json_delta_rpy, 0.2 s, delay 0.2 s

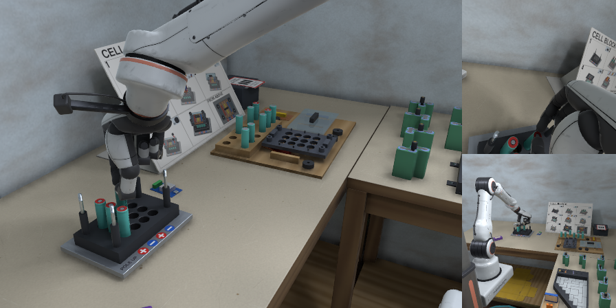R 701 63 77, 8 8 -99, 82 -57 2, 2, tips 24 49 155, 26 82 157, 9 64 92, -15 60 82, -31 58 74. Base. Camera 173 497 469, 51 -74 -44, -83 -56 0

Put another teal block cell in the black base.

{"arm": {"grip": 0.05, "thumb": {"thumb_x": -0.1, "thumb_y": -1.2, "thumb_z": -0.2}, "index": {"index_x": -0.9, "index_y": 2.9, "index_z": 0.0}, "middle": {"middle_x": 0.0, "middle_y": -0.9, "middle_z": 6.4}, "ring": {"ring_x": 0.1, "ring_y": -1.0, "ring_z": 3.1}, "little": {"little_x": -0.7, "little_y": -1.0, "little_z": 1.9}}}
